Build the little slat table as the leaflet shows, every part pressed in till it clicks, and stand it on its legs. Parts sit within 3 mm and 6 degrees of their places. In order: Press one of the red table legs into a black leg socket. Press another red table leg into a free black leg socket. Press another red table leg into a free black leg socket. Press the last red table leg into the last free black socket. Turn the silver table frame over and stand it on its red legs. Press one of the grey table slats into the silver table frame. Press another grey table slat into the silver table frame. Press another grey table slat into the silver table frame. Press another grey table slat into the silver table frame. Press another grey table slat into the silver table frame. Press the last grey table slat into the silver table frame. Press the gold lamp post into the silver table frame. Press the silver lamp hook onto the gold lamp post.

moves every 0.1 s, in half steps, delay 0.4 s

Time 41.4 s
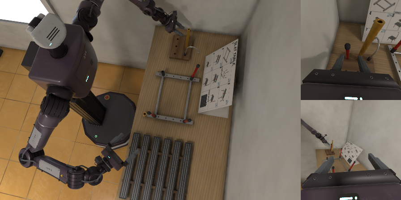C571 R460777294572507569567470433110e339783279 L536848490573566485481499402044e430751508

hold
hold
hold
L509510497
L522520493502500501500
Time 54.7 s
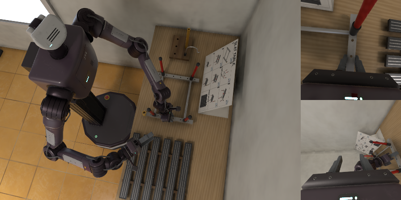C571 R485789304583506555498600492055e358803290 L511870345531593480480486403024e466784432

R499498502 L497408501464500507500
L496414502465500506500
L496420502465500506500
L497422501464500507500
L497428501465500506500
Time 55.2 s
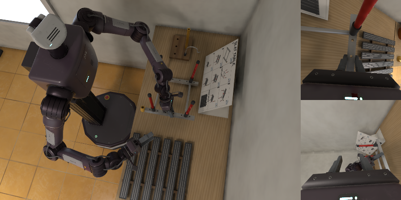C571 R485789304583506555498600492055e358803290 L511844345524583449483452414024e466782452

L497432501465500506500
L497434498464500507500
R498498506 L497438498465500506500
R500498522 L495444497467500507500
R502496540 L496446495467500507500
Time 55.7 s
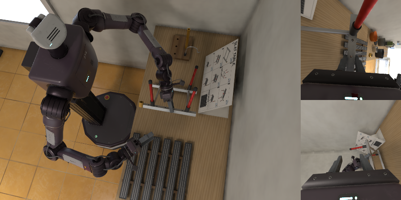C571 R485789304583506555498600492055e358803290 L511823344519562424487425435024e461783465

R505496558 L493448493467500507500
R508496568 L494450494467500507500
R507496572e513520528 L496450492467500507500
R507496572 L496450492467500507500
R507496569 L494450491470500506500
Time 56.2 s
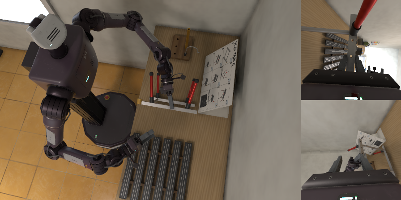C571 R486789309583506555498600492055e358804292 L510807343515533407493406466024e454788469

R506498567 L494450494472500506500
R504498555 L495456497478500504500
R502496540 L497468498486500503500
R500498522 L497482498492500502500
hold
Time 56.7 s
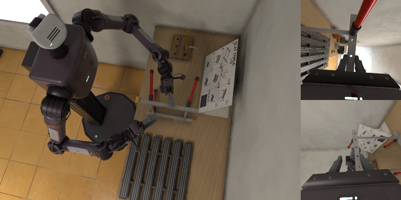C571 R489788327583506555498600492055e360808298 L509796340514505401499400495024e450793468

hold
R497498501
hold
hold
hold
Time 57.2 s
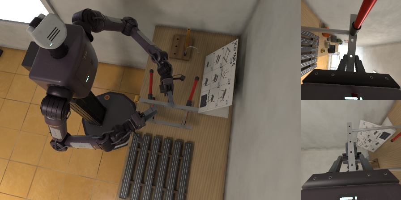C571 R490788336583506555498600492055e362810301 L509789339514492401502400508024e448796466

L496496502
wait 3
R512502511
R527504520500502500500
R535502523
R534502525
R529500522
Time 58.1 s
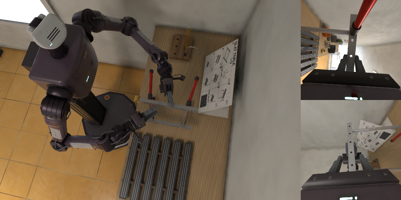C571 R491788337583506555498600492055e363810302 L509789339514492401502400508024e448795466

R522500517497500501460
R509500511498500499460
R502500504500500500460
R497498501500500500460
R497496501500500500463
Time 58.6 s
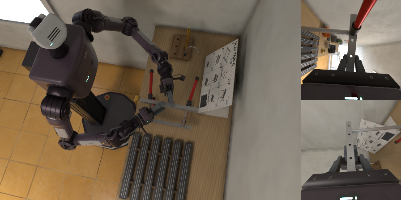C571 R501789343584507554498600491055e372813303 L509789339514492401502400508024e448796466

Re506502509
hold
hold
hold
hold
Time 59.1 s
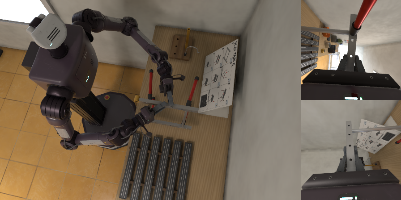C571 R501789343584507554498600491024e373813303 L509789339514492401502400508024e448796466

hold
hold
hold
R496500499
hold
hold
L499496502500500500524
L497498501
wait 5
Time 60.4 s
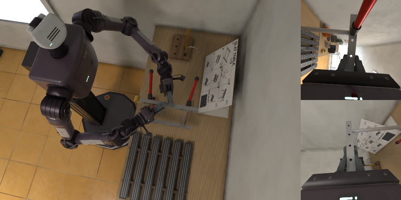C571 R501789343584506554498600491024e373813305 L509789339514493401502400508024e448795466

hold
hold
hold
L497498505
L493500522
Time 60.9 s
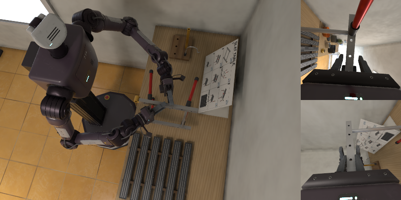C571 R501790343584507554497600491024e373813304 L509789339514492401502400508048e448795466

L488500543
L486502560501500498500
R496494502 L487504573504500498500
R496490502493500500500 L492508581513500492500
R499484502484500502500 L497512587520500484503
R501478503476500503500 L501514585525500481500
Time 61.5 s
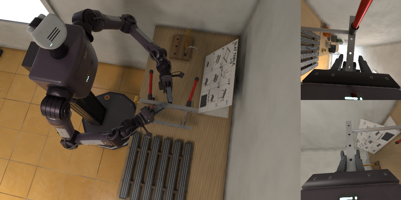C571 R501790343584507554498600491024e373813304 L507789347514493401501400507048e445794473

R499474502472500503500 L503514582528500480500
R498476499467500502500 L503514579529500481500
R498486499466498504500 L503514579528498480495
R498502503466498504500 L500514579528498480500
R498518511466500504500 L498512578528500480500
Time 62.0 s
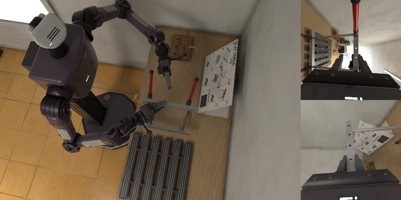C571 R501786343583520552493596473024e379810297 L507793371515510402488402488051e439781491

R502530533466500504500 L498512578528500480504
R508534556466498504500 L497512577529500481500
R512536575468498505500e564504538 L497510577529498481500
R516536588467500507500 L498508578528498480500
R515540594468498505500 L497510577528500480500
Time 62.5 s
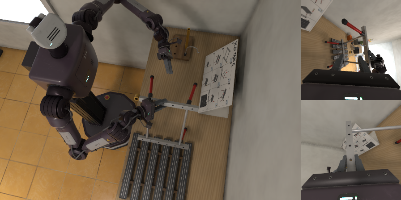C571 R502789347581541541488581443024e391806290 L508797393521533408470413462045e433764504

R512546590470498506500 L496508574528500480500
R513550585470498506500 L496508572529498481500
R513556581470498506500 L494506570529498481500
R513562578471498507500 L496508572528498480500
R512568575470498506500 L496508574528500480500
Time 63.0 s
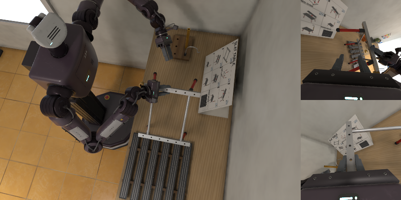C571 R507800371578557525483558420024e410805299 L508800415530552420456433440045e424744510

R511572570470500506500 L498506575529500481500
R512574565472500506500 L497504573529498481500
R510576562472498506500 L496504572528498480500
R507574555474498507500 L496504572528498480500
R506560542479500506500 L496504567527498482500
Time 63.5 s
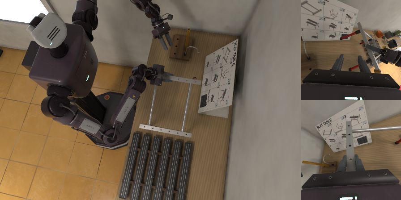C571 R512818393574567505480529406024e431794310 L508803436542565437446462425045e416724510

R503548531483500503500 L496504560524500482500
R502538523489498502500 L496502545519500486500
R498530518492498502500 L496500531514500490500
R498516511 L497500515
R499502502500500500500
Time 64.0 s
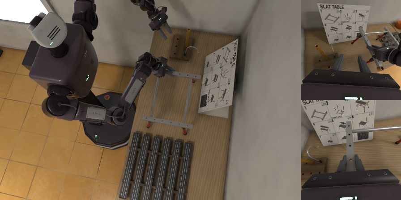C571 R515836407571570488479505402024e439788331 L508805456555570455443492418045e409712507

hold
hold
hold
hold
L498496496
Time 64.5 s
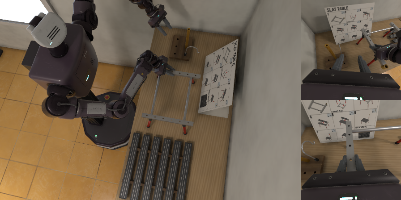C571 R515840409570570485480500402024e440787336 L508805460558570459443500418045e408710506

hold
L498498496
hold
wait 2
R498500499499500502524
hold
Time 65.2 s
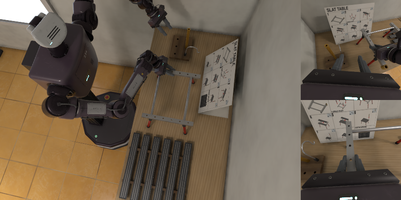C571 R515840409570570485480500402024e440787336 L508805460558570459443500418045e409710506

hold
hold
R496498499502500501500
hold
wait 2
R499498497
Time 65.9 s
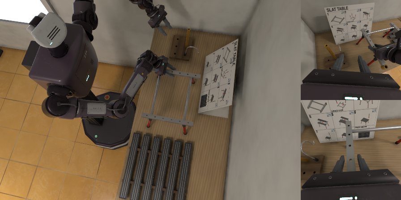C571 R515841409570570485480499402048e440787336 L508805460558570459443500418045e409710506

hold
R490490501
R474474502
R461462498499498497500
R451454487499492497500
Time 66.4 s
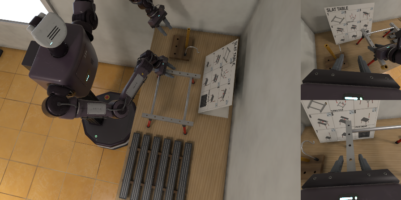C571 R515840409569571486480500402048e440787336 L508805460558570459443500418045e408710506

R453460462500482500505
R467476430500474500500
R480488410500468500500
R485492404500464500500
R482492404500464500500
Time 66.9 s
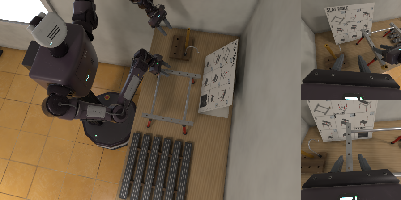C571 R505831406571570491487500401048e437791326 L508805460558570459443499418045e408710506

R478490406499464502500e452476384
R474492409497464501500e445466387
R471492406500466500500
R468490407500466500503
R465490407500466500500
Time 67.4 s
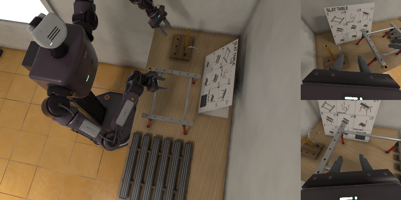C571 R500828381570570514520500402053e427788292 L508805459558570459443500418045e409710506

R463490408500468500500
R457490409500468500500
R455498412500466500500
R456512418499466502500
R460528423499466502500
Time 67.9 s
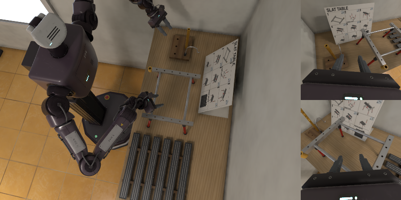C571 R491826355562570535550499413053e407773265 L508805460558570459443500418045e409710506

R464542431502464501500
R467554437502464501500
R469560441500464500500
R472568445500464500500
R473576451500466500500
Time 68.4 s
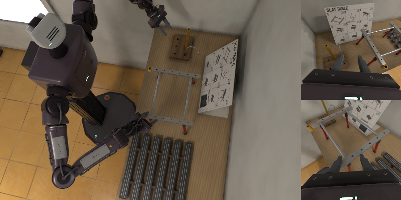C571 R480831333547571553576499435056e388760256 L508805460558570459443500418045e409710506

R475576455500466500500
R477574458499468502500
R483564467499474502500
R487550477500480500500
R491530484500488500500
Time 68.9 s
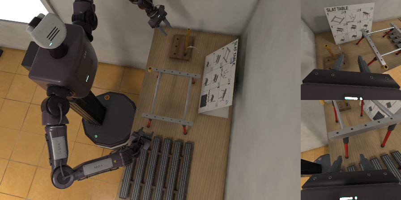C571 R473851319526570566593500464056e390763257 L508805459558570459443500418045e409710506

hold
hold
R497498501498500499500
hold
hold
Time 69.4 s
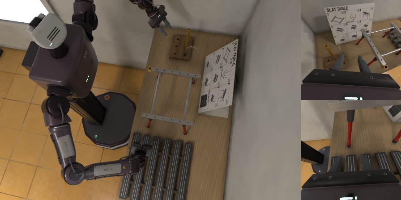C571 R470863313515570570598500479056e397768260 L508805459558570459443500418045e409710506

hold
hold
R500500500
hold
R498500499
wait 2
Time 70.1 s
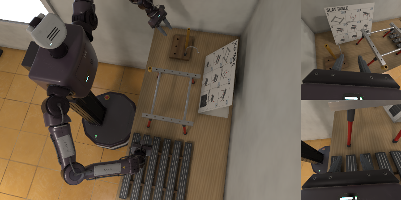C571 R470862313515571569598500479056e397768260 L508805459558570459443500418045e409710506

hold
B504494500
B512484501
B520473501
B526464501
B531457501
B535453501
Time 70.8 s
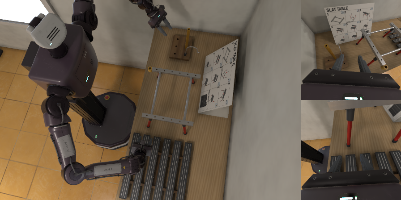C571 R470862312515571569598500479056e398768259 L508805459558570459443499418045e409710505

B535452501
B534454501
B531458501
B526465501
B519473501
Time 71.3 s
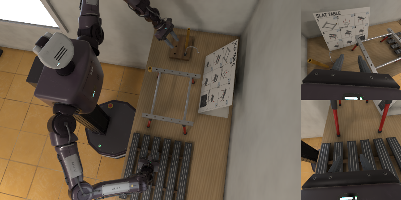C571 R483863285515571569598500479056e412768230 L520805432558571460443500418045e422710476

B512483501
hold
hold
hold
hold
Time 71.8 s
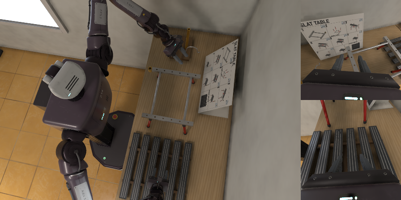C571 R493863264514570569598500480056e420768211 L530805411558571460444500417045e429710458

hold
hold
hold
hold
hold
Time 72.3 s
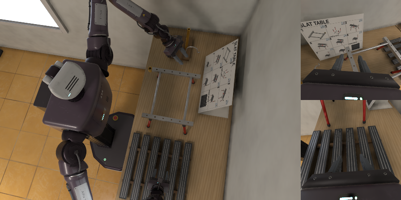C571 R493862264515571569598500480056e421768210 L530805412559570460444499417045e430710456

hold
R498514506
R499532512
R497544515
R498544513
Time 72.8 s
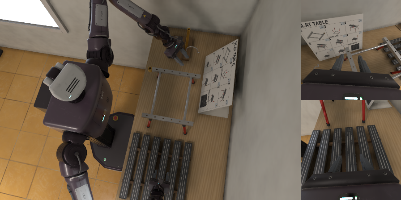C571 R493863263515571569598500480056e421768210 L530805411559570460444500417045e430710456

R497538508
R495528504
R496514502
hold
hold
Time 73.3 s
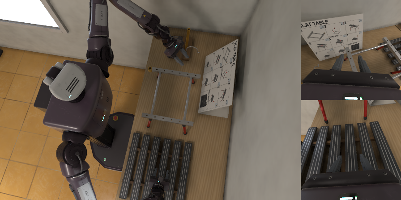C571 R494872267514571569598500480056e425774213 L530805411558570460444500417045e430710456

R498498499500500500460
R498500499500500500460
R498500499500500500460
hold
R498500499500500500460
R498500499500500500490
R498500499500500500490
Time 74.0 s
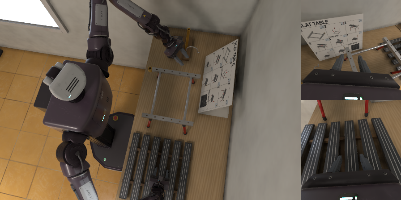C571 R493875267514571569598500480056e425775214 L530805411559570460444500417045e430710456

R498500499500500500490
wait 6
R497478501
R498454503
R502428508
R502412516
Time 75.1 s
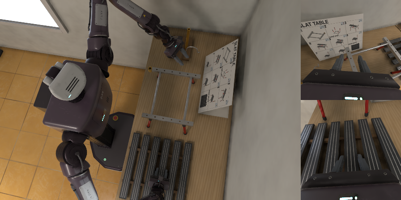C571 R493876267514571569598500480043e426775214 L530805411559570460444500417045e430710456

R504402519
R504400522
R507400526
R508404534
R510412547
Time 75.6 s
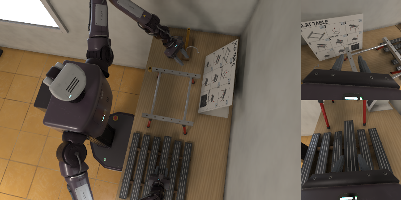C571 R494856270515571569598500480043e420766209 L530805411559570460444500417045e430710456

R512422561
R516438578
R518454589
R518470596501500498500
R517482598
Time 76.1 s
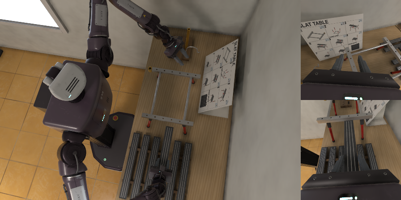C571 R497831281514571569598500480043e420760207 L530805411559570460444500417045e430710456

R517490598
R517496600
R517498600
R517498598
R517500598
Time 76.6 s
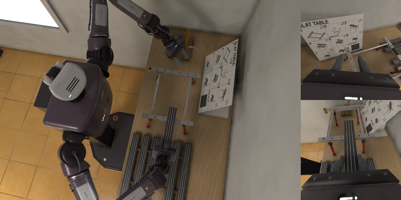C571 R503823308514571569598500480043e434766214 L530805411558570460444500417045e430710456

R517500598
R517500598
R520502597
R520504597501500498500
R518504596
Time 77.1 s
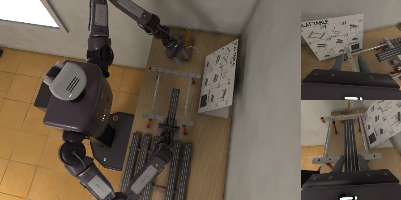C571 R509824336514571569598500480043e452773230 L530805411558570460444500417045e430710456

R516504592
R515504582
R509508559
R504512534
R501508513
